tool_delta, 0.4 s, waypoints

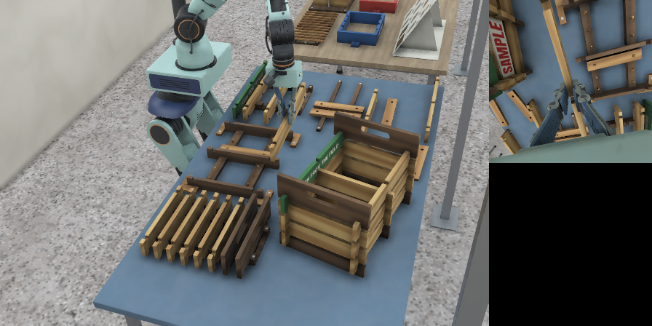R 67 962 1465, 3 100 -2, -94 4 33, 11. Base. Camera 1944, -4 61 79, 100 7 0

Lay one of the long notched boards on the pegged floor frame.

R545547568497501500489 B500500500
